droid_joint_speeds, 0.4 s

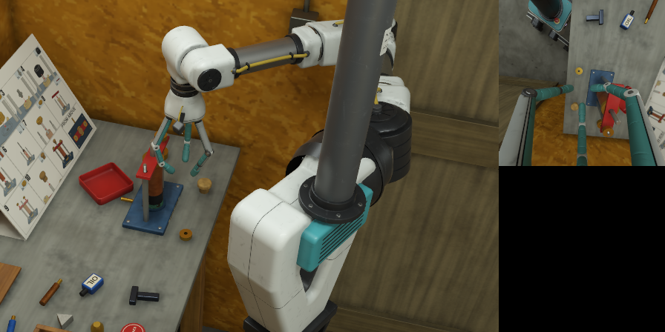R joints 78 60 -84 130 82 -90 64, 458 -230 1019, 0 0 -100, 100 9 0, 40, tips 0 -26 200, 23 13 199, -23 14 199. Torso joints 468. Base. Camera -365 636 2078, 45 -60 -66, -76 -65 8

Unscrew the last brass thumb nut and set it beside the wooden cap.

[0.15, -0.08, 0.07, -0.35, 0.14, -0.10, 1.38, 0.77, 0.000, 0.000, 0.000, 0.000, 0.000, 0.000, 0.000, 0.000, 0.000, -0.002, 0.000, 0.000, 0.000]
